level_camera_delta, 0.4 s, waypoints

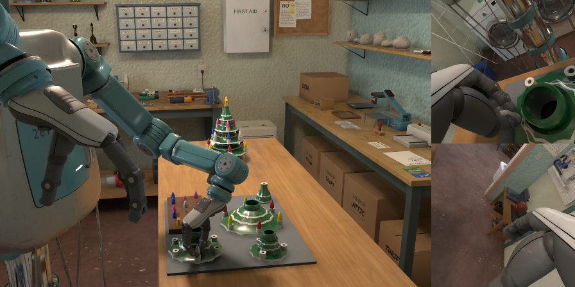R -147 206 487, 0 100 0, 96 0 -28, 96, tips 15 -12 123, 21 106 124, 4 106 125. L -55 574 1036, 0 100 0, 77 0 63, 4, tips 15 -37 124, 24 -56 125, 6 -57 126. Base. Camera 619, 0 28 96, 100 2 0

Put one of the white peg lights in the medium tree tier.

R501500500 L500501500500499500506t500503500i500496500m500498500 B500499500
